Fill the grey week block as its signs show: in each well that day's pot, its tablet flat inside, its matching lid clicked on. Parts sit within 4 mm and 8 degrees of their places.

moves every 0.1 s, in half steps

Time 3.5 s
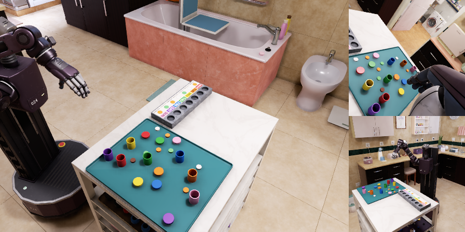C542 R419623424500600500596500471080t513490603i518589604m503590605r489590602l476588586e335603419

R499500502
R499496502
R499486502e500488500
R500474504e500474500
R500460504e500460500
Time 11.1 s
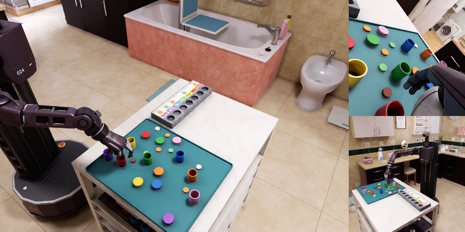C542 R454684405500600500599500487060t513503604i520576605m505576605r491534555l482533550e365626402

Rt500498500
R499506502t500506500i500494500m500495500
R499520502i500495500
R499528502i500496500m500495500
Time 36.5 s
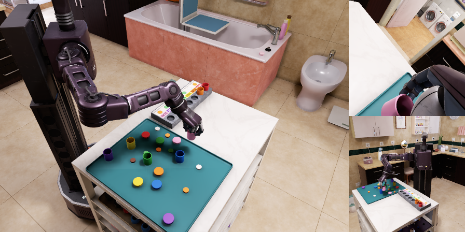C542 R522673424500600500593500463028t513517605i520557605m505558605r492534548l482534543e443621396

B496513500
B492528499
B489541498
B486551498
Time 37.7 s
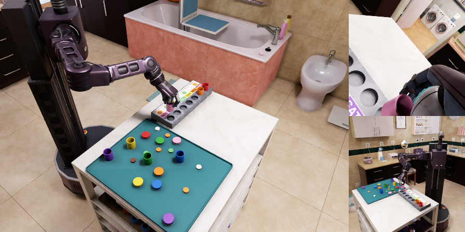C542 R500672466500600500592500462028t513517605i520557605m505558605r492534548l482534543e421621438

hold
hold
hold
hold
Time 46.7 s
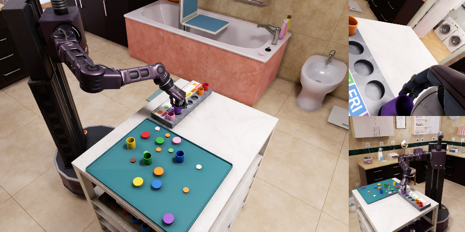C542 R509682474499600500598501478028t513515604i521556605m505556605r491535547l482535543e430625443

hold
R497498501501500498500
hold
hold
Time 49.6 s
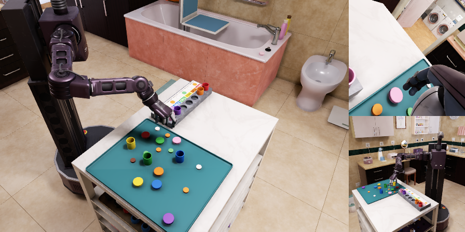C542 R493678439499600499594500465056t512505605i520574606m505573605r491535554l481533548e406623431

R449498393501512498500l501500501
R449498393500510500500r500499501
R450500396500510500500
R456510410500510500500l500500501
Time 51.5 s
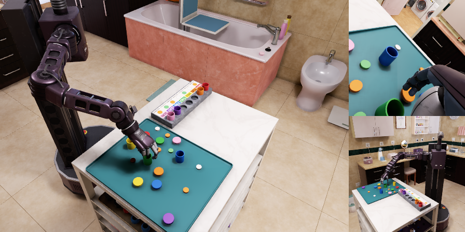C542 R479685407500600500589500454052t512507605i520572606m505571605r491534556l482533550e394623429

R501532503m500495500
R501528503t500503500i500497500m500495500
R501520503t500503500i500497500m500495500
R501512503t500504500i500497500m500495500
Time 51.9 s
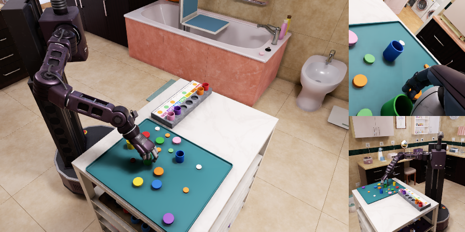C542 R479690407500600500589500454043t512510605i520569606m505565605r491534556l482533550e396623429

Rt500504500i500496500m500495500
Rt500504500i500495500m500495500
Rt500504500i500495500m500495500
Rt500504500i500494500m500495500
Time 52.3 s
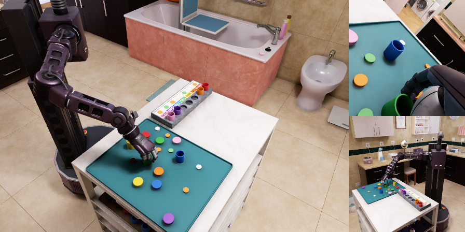C542 R479691407500600500589500454033t513515605i520563606m505559606r491534556l482533550e396623429

Rt500505500i500494500m500495500
R499496502t500500499i500493500m500500499
R499484502i500493499
R500466504t500503499i500498499m500498499e489504499
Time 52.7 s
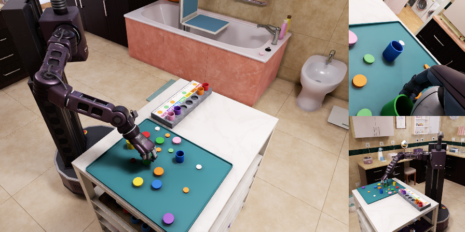C542 R479689407500600500589500454031t512513604i520557606m505558605r491534556l482533550e396623429

R504442513498496499500t501510499i500497499m500495499r500500499l501500499e487502500
R511428526498494499500t501516498i500496499m500493499r500500497l500500498e491500500
R525428551500494500500t501512499m500495499l501500498e506496501
R539440577499492502500t501512498i499494499m500494498l501500498e525496504
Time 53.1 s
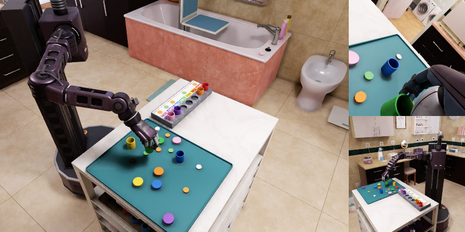C542 R482676413500600500590500457028t513516605i520558606m505557606r491534553l482533548e393623429

R550462595499492502500m500493498r500500498l501500498e538498504
R553480602500492500500t501513497i499493498m500493497r500500498
R552494604500492500500t501515497m500492497r500500498l500500498
R554496604500492500500t501516497i499492498r500500498l500500498
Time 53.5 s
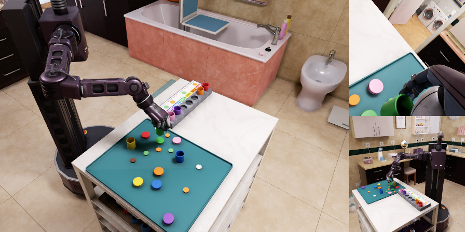C542 R492673432500600499592500462028t513516605i520557605m505557605r492533551l482533546e402623430

R552498604502492501500t501517496m500492497r500500498
R552500604502492501500r500501498l500500498
R552500604500492500500r500501498l500501498e570496525
R552500604501492498500e573494529
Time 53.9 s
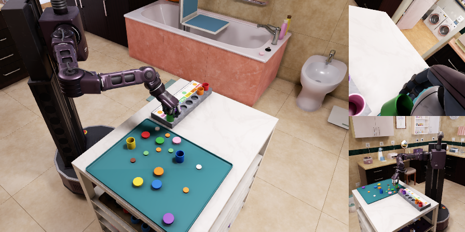C542 R502673452499600500594500467027t513517604i520557606m505557605r492534548l482534543e415623434

R554498604501492498500e576496535
R552500604500492500500e576498539
R552500604500492500500t502516497r500501499l500501500
R551500603500492500500
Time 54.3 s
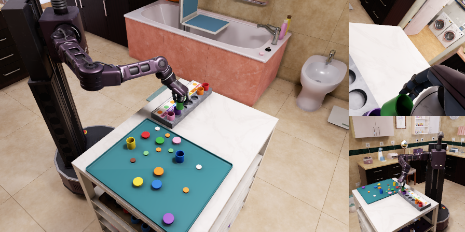C542 R513673473500600500596500472028t513516605i520557606m505557605r492535548l482535543e430622443

R552502604501492498500
R550508600500492500500
R540524584500492500500
R529538562498494499500
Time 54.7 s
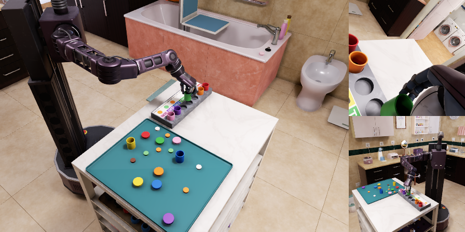C542 R522676490499600500597501477028t513516605i520557606m505557605r492535547l482535543e443623454

R515542532499496497500
R504534513
R500518504501498498500
R497506501
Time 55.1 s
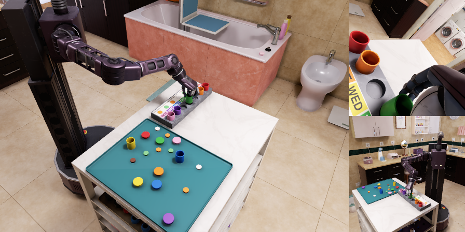C542 R523682493500600500598500479028t514516605i520557606m505557605r492535547l482535543e446626458

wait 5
R497498501
hold
hold
R497498501497500501500
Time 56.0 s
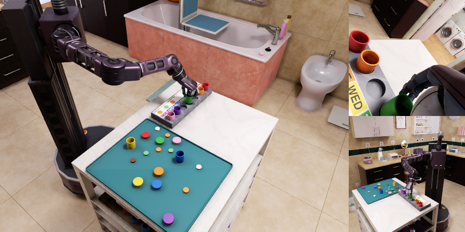C542 R523682493500600500598500479028t514516605i520557606m505557605r492535547l482535543e446627458

R498500499496500500500
R498510499496500500500
R497518501
R497522501t500516497m500491497r500501499
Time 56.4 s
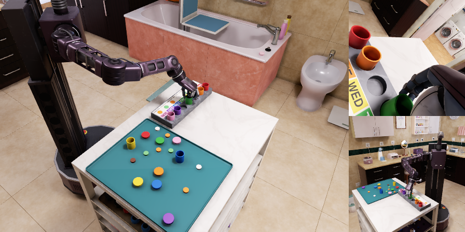C542 R523684493500600498598500479028t513516605i520557606m505557605r492535547l482535543e446627458

R499520502
hold
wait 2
Rt501513498i499494499m500494498
R497498501t500504499i500498499m500498499
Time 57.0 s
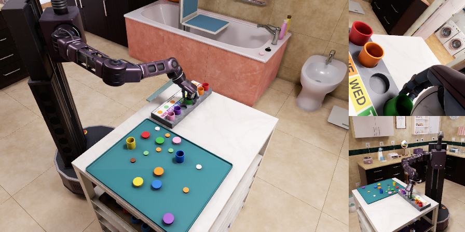C542 R523687493500600498598500479028t513516605i520557606m505557605r492536547l482535543e446628459

Rt500499500i500501500m500501500
R497496501t500497500i500503500m500503500
R499482502t500495500i500505500m500505500
R496466500t500487500i499517500m500516500r500499503l501498502
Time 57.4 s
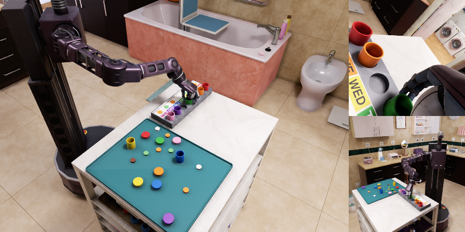C542 R523686492500600497598500479034t513513605i521560606m505560605r492536547l482535543e446628458

R481456485500502500500t500492500i500514500m500514500l500499502
R461456466i500509500m500509500r500498506l500498504
R442468443500502500500r500499503l500499503
R428486429500502500500t500501500
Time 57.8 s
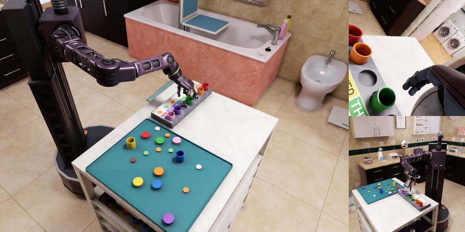C542 R517678487500600498597499478056t513505605i520574606m505573605r492534552l482533547e440625451

R421496421502504501500r500500502l500500501
R420498420l500500501
R419498422502504501500l500500501
R419500422r500500502l501500502
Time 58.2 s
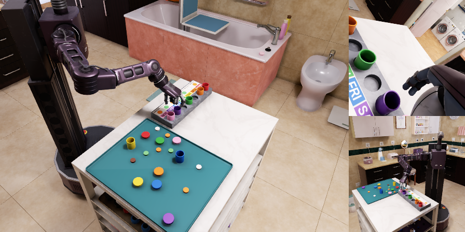C542 R502678471500600499597500475055t513506605i520574606m505573605r492534554l482533548e423624438

R417500421
R420500420500502500500
R420498420500504500500
R420498420
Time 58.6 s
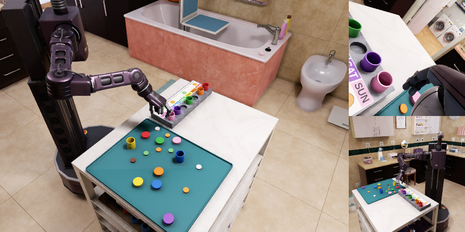C542 R486678454501600499596499474055t513506605i520574606m505573605r492534555l482533550e403623431

R420498423502504501500
R420500420
R421500421
R422502424499504502500
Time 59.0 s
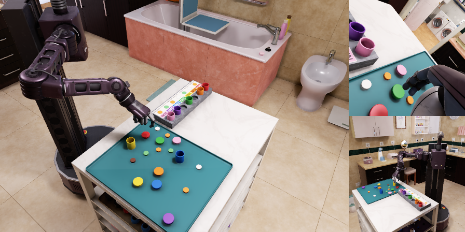C542 R471678438500600500596500472055t513506605i520574606m505573605r492534555l482533550e384621429

R433510434e423512505
R446522447e443518506
R471528469502502501500e471514503
R487528486e494500499
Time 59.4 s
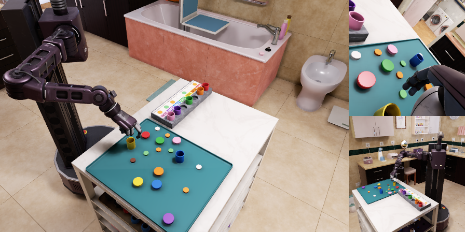C542 R460681427500600500595500470055t513506605i520574606m505573605r492534555l482533550e372622430

R498520499500500500500e503500499
Re503500499
hold
hold
hold
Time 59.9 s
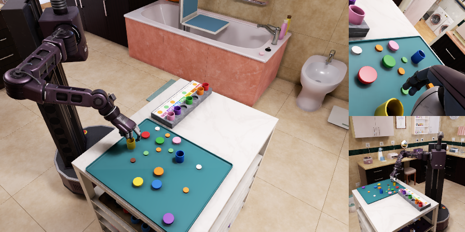C542 R460684427500600500595500470055t513506605i520574606m505573605r492534555l482533550e372622430

hold
R503500504
R504500505
hold
R502500501
hold
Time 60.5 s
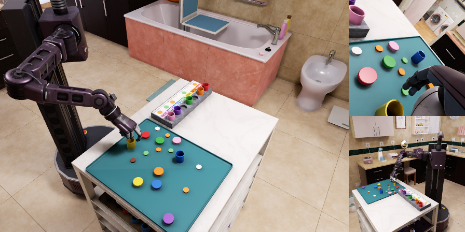C542 R460684427500600500595500470055t513506605i520574606m505573605r492534555l482533550e373622430

hold
R501512503t500503500i499497500m500495500
R501526503
R501532503t500503500i500497500m500495500
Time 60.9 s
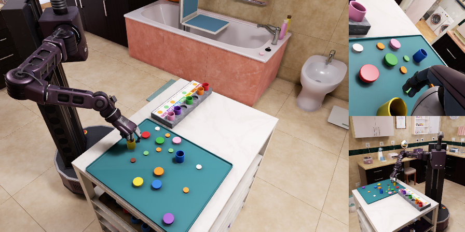C542 R460687427500600500595500470049t513508605i520571606m505569605r492534555l482533550e373622429

R501528503t500503500i500497500m500495500
R501520503t500503500i500497500m500495500
R499512502t500504500i500496500m500495500
Rt500504500i500496500m500495500
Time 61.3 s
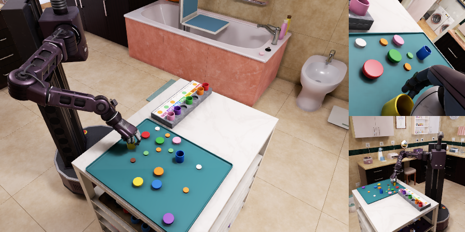C542 R460691427500600500595500470041t513512605i520567606m505563605r492534555l482533550e375623429

Rt500504500i500495500m500495500
R501500503t500504500i500495500m500495500
Rt500504500i500494500m500495500
Rt500505500i500493500m500494500
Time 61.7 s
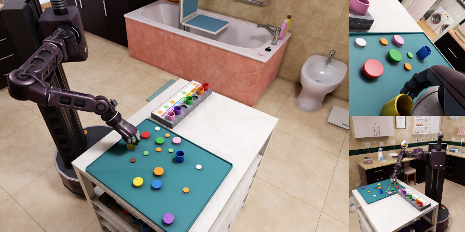C542 R460691427500600500595500470032t513515605i520561606m505558606r492534555l482533550e375623429

R501496503t500500499i500493500m500500499
R501482503i500493499
R503464504t500506499i500497499m500496499e490500502
R508442511t500513499i499497499m500493499r500500499l500500499e491500500
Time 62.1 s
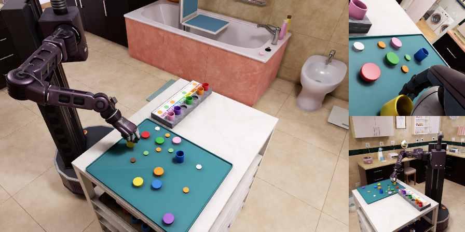C542 R460686427500600500595500470030t513514604i520557606m505557605r492534555l482533550e374623429

R521426524t501513498m500494499r500500497l500500498e501500498
R543430547500498500500t501513498i499495499
R564442569t501513498m500493498l501500498
R578466581500496500500i500494498r500500498l501500498
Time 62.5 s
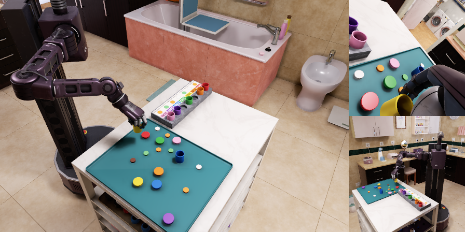C542 R469674437500600500596500471028t513516605i520557606m506557606r492534552l483533547e379622429

R583482588m499493497r500500498
R584494591t500514497r500500498l500500498
R584498591500498500500i499494499r500500498l500500498
R584500591500496500500t501515497m500493498r499500498
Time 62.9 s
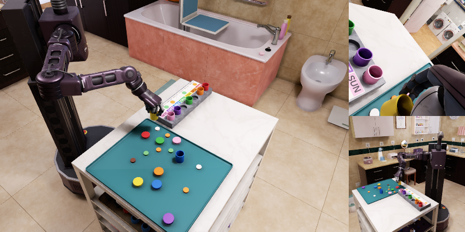C542 R485673454500600500596500473028t513516605i520557605m505557605r492534550l483533545e399623430

R584500591m500492497r499500498l500501498
R584500591500498500500t501515497i499493498r500501498
R582500590500498500500
R584498591t501516497r500501499l500501499e603498553
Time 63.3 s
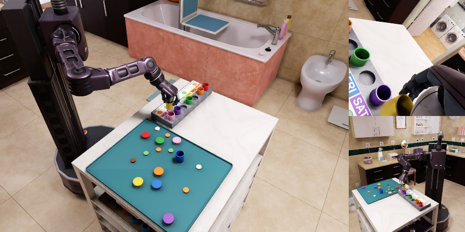C542 R502673472499600500597501475028t513516605i520557605m505556605r492534548l482534543e421624437

R582498590499496497500t501517496i499493498m500491497r499501499e598494559
R582498590499496497500
R580500589r500501500
R580500589500498500500r500501500
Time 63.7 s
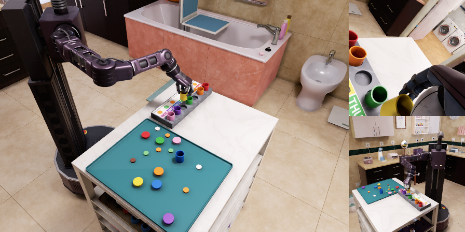C542 R518673489500600500597500476028t513516605i520557605m505557605r492535547l482535543e439623450

R578506588
R566522572501496498500
R549538554
R526544529
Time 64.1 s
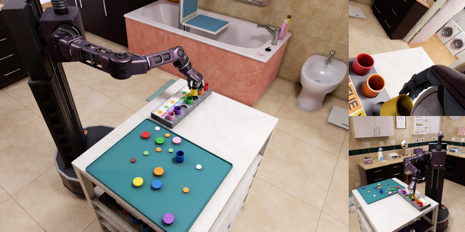C542 R530678502499600500598501478028t513516605i520557605m505557605r491536547l482535543e452626466

R510536512
R499520502
hold
R497500501
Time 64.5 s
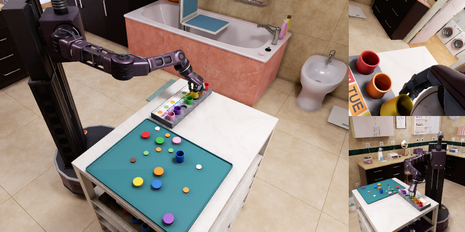C542 R531682503500600500598500478028t513516605i520557605m505557605r491536547l482535543e453628468

hold
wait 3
R494498499
hold
hold
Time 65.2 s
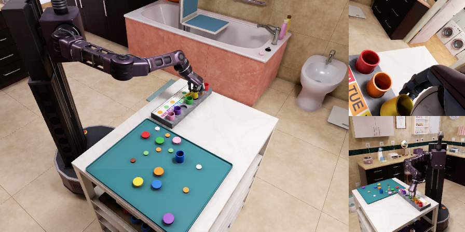C542 R530682502500600500598500478028t513516605i520557605m505557605r491536547l482535543e452628468

hold
hold
R498498504490500502500t500516497i498492498m500490496
R500498504483500502500
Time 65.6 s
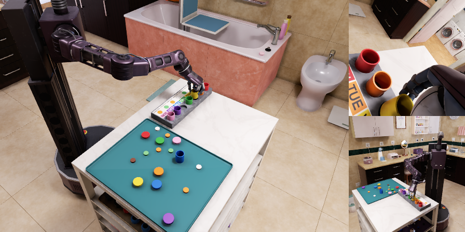C542 R530682502499600497598500478028t513516605i520557605m505556605r491536547l482535543e453628468

R500508504486500502500
R498518504493500501500
R497524501
R497520501
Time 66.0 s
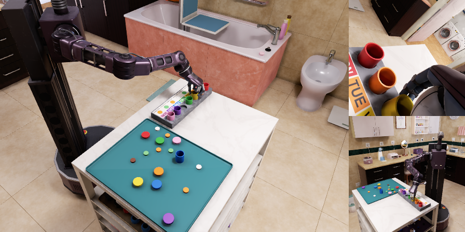C542 R530686503499600492598500478028t513516605i519557605m505556605r491536547l482535543e454629471

R497512501
hold
hold
R499498502t500513498i500495499m500493498
R499496502t500504499i500498499m500498499
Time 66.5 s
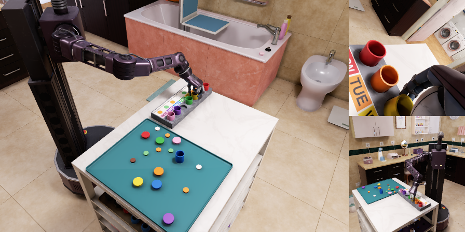C542 R530687502499600492598500478028t513515605i520557605m505556605r491536547l482535543e454630471

Rt500499500i500501500m500501500
R497494501t500497500i499503500m500503500
R497482501t500495500i499505500m500505500
R496466498t500487500i500516500m500517500r500500501l500500502
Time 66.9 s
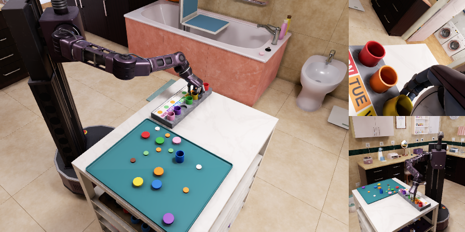C542 R530686502499600492598500478034t513512605i519560605m505559605r491536547l482535543e454629471

R491456478500504500500t500492500i500514500m500514500r500498505l500499502
R485456450501510498500t500496500r500499504l501498505
R481468418503512499500t500501500i500502500l500499503
R474486397503514499500r500500502
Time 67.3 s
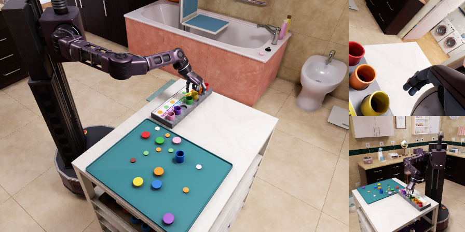C542 R529678494499600493596499474056t513504605i519573605m505573605r492535551l482533547e451626464

R473496387503514499500l500500501
R471498386503514499500r500500502l500500501
R473498387503514499500l500500501
R472498389501516498500r500500502l500500501
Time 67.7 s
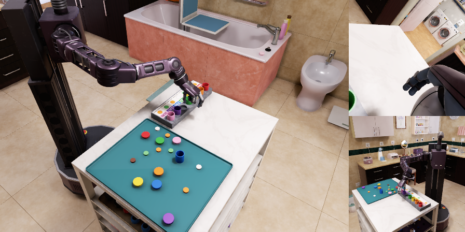C542 R524678471499600495594499465055t513505605i519573605m505573605r492535553l482533548e441625452

R471498386501516498500l501500501
R471498386503516499500l501500501
R471498386503514499500r500499501
R473498387503514499500l500500501
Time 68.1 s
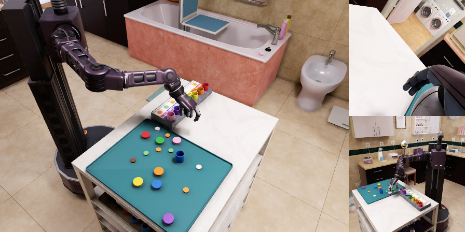C542 R519678449499600497589499455055t513505605i519573605m505573605r492534555l482533549e432625444

R473498387501514498500
R473498387501516498500
R472498384501516498500
R474500390503514499500
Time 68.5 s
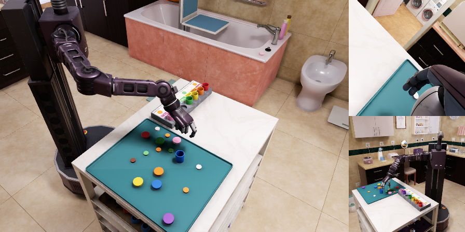C542 R514678426500600499584499446055t513505605i519573605m505573605r492533555l482533550e427625441

R475510404503512499500
R480520425500510500500
R487528455498508499500
R496528482498506499500
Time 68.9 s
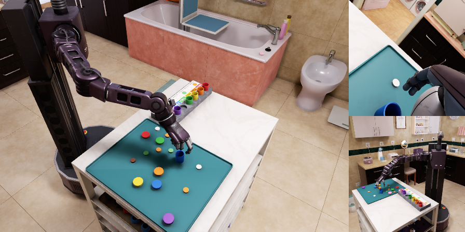C542 R511681410500600500580500440055t513505605i519573605m505573605r492533555l482533550e427627441

R497518496
R499506502
R498500504500500500500
hold
hold
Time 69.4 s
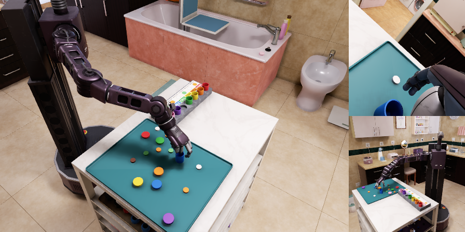C542 R511684410500600500579500439055t513505605i519573605m505573605r492533555l482533550e427628441

R499512502t500503500i500496500m500495500
R498524504
R498530504i500496500m500495500
R499528502t500503500i500496500m500495500
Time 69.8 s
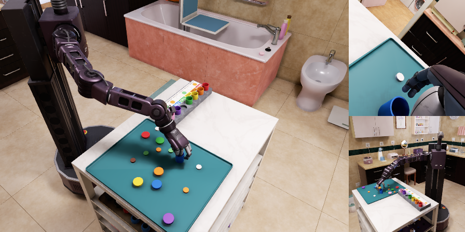C542 R511688410500600500579500439048t513508605i519569606m505568605r492533555l482533550e428629442

R499520502t500503500i500495500m500495500
R498512504t500503500i500495500m500495500
Rt499504500i501495500m500495500
Ri501495500m500495500
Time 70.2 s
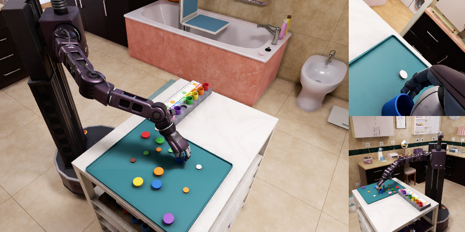C542 R511691410500600500579500439037t513512605i520562606m505562605r492533555l482533550e428631442

Rt500504500i500494500m500495500
Rt500505500i500494500m500495500
Rt500506500i500494500m500495500
R499494502t500502500i500498500m500499500
